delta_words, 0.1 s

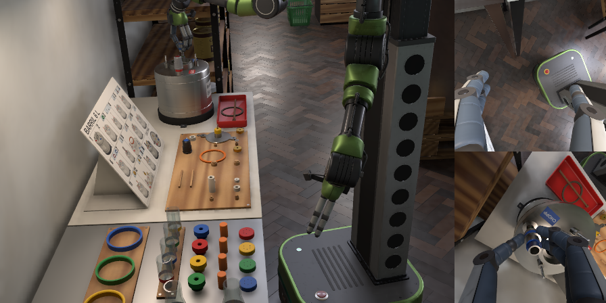R -218 613 2063, 5 100 -5, 70 -7 -71, 17, tips 0 -16 145, 12 18 146, -12 19 146. L 207 856 1219, -26 94 22, 36 -12 93, 126, tips 0 75 145, 12 -74 147, -12 -74 147. Base. Camera 868, -3 47 88, 100 6 0

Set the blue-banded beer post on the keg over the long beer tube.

R down 7 near 1 close 15t500511496i500491497m500489496 L tipaway 0 B500500500
